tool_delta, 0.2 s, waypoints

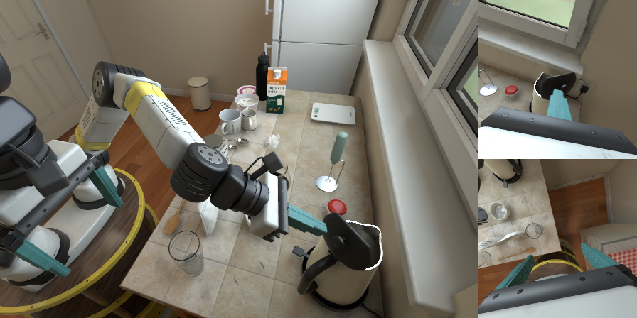R -257 329 185, 0 100 0, -30 0 -95, 110. L 135 423 231, 82 57 -9, -11 0 -99, 0. Camera 733, -3 70 72, 100 5 0

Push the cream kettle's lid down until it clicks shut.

R500500500 L500500500500500500500
